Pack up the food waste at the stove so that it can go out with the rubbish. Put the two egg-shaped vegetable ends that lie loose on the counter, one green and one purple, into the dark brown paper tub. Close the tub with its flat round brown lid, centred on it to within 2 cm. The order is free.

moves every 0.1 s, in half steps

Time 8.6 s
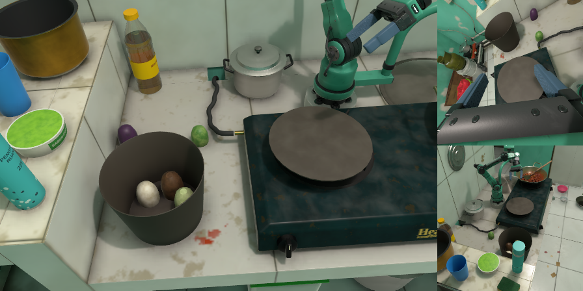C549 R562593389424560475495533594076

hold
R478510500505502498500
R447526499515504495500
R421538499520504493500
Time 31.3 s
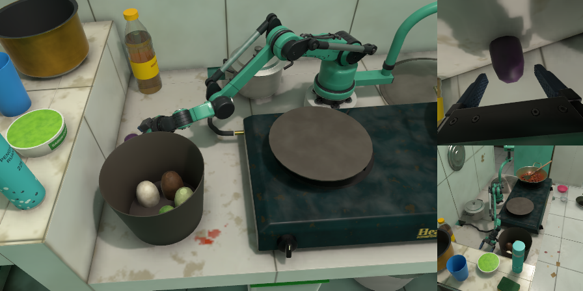C549 R434667399421557520473496404076

R486534503
R490526503
R492520503499500502500
R496512500
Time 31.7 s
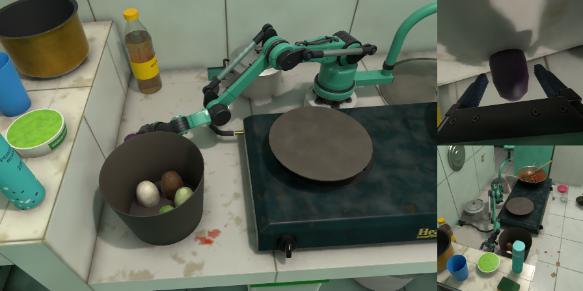C549 R432672400420557520473496404076

R498504499500500500500
hold
R500500500500500500460
R500500500500500500460
R498502499500500500460
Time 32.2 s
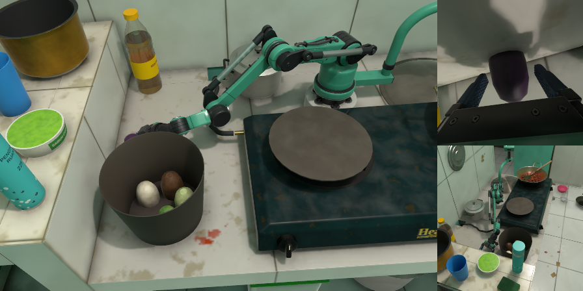C549 R432672400420557520473496404076

hold
R500500500500500500460
R500500500500500500490
R500500500500500500490
R500500500500500500490
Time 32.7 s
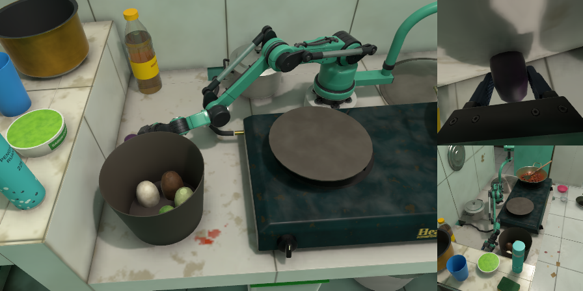C549 R432672399420557520473496404050

R500500500500500500490
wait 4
R509468499502500501500
R517434500506502502500
R522412500
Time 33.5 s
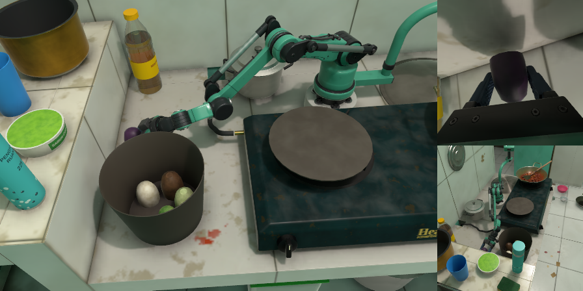C549 R433666399420556521473498404050

R523404500
R525404497497500497500
R528404489491500495500
R531406476484498492500
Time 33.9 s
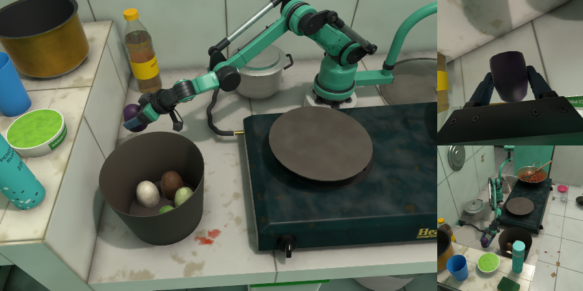C549 R439644398421558520472496404050

R530416460478496489500
R529428443472494485500
R529440425465492480500
R529454408459490478500
